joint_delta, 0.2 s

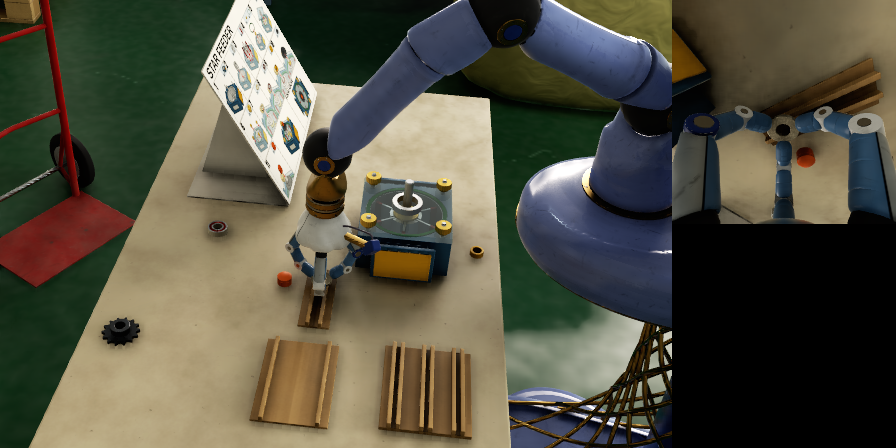R joints -38 54 -16 93 22 36 -33, 511 225 13, 1 0 -100, 72 69 1, 28, tips 0 -23 132, 19 11 132, -19 11 133. Torso joints 592. Base. Camera 187 1270 980, 22 -76 -61, -95 -31 4

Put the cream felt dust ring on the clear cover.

R495476494508493516505485t500503498i495498498m505497498
